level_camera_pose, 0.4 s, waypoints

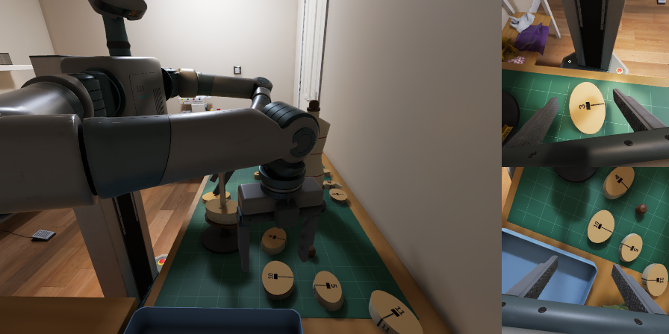R 39 346 362, -2 99 13, 98 0 20, 103. L -153 458 884, -54 83 -13, -24 0 97, 105. Base. Camera 528, -1 40 92, 100 2 0
R510587341498599513598500520103 L462615471446583487476500597105 B500500500

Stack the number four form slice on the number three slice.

R512588350500600507600500494103 L462626471446583486476500597105
